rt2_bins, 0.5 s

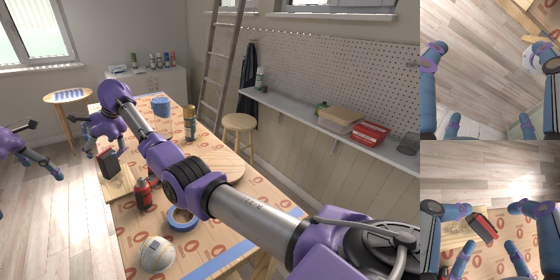R 889 -135 1089, 41 29 -87, 59 -81 0, 95, tips 0 -58 179, 58 0 179, -1 57 178, -57 0 179. L 767 122 1131, 0 4 -100, -28 -96 -4, 195, tips 0 110 179, 110 0 179, 0 -110 179, -110 0 179. Camera 90 -56 1551, 66 -52 -54, -62 -78 0

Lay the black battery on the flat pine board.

0 133 126 109 123 137 101 130 128 128 128 128 128 128 128 128 128 128 128 128 128 128 128 128 128 128 0 128 128 128 128 128 128 128 128 128 128 128 128
